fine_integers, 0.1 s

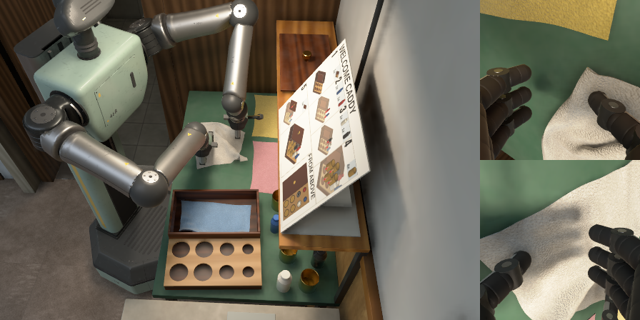R 324 157 839, -21 46 -86, -33 79 51, 56, tips 0 -38 145, 23 36 146, 0 36 147, -23 35 147. L 383 329 840, -20 45 -87, 35 -80 -49, 55, tips 0 37 145, 23 -35 147, 0 -35 147, -23 -36 146. Base. Camera 908 -696 2065, -28 55 -78, 89 45 0
32364,15659,83908,5843,-28623,-7804,5551,0,-3767,14526,2303,3555,14635,0,3554,14674,-2303,3539,14667,38313,32912,84045,-25756,-5433,1435,5490,0,3710,14475,2303,-3534,14656,0,-3550,14667,-2303,-3555,14641,0,0,0

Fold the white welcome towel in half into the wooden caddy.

32370,15625,83731,5832,-28622,-7803,5540,0,-3706,14516,2303,3547,14600,0,3541,14638,-2303,3614,14668,38304,32986,83950,-25759,-5435,1435,5504,0,3672,14473,2303,-3555,14653,0,-3564,14662,-2303,-3580,14626,-3,-1,2
